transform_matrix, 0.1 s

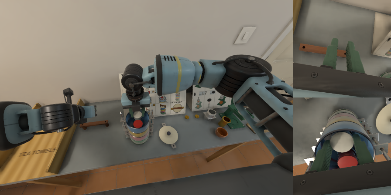R 459 -3 178, 0 0 -100, -4 -100 0, 41. L 516 228 172, 68 0 -73, -1 -100 -1, 17. Base. Head -7 45. Camera 177 -11 569, 70 -9 -71, -13 -99 0
right matrix: 0.999 -0.039 -0.002 0.459 -0.039 -0.999 -0.001 -0.003 -0.002 0.001 -1.000 0.178; gripper: 0.041
left matrix: 0.735 -0.006 0.679 0.516 -0.010 -1.000 0.002 0.228 0.678 -0.008 -0.735 0.172; gripper: 0.017
base: 0.000 0.000 0.000
head: -0.128 0.784

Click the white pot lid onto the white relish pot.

right matrix: 0.999 -0.039 -0.008 0.459 -0.039 -0.999 -0.001 -0.003 -0.008 0.002 -1.000 0.181; gripper: 0.031
left matrix: 0.735 -0.006 0.678 0.517 -0.009 -1.000 0.002 0.228 0.678 -0.008 -0.735 0.172
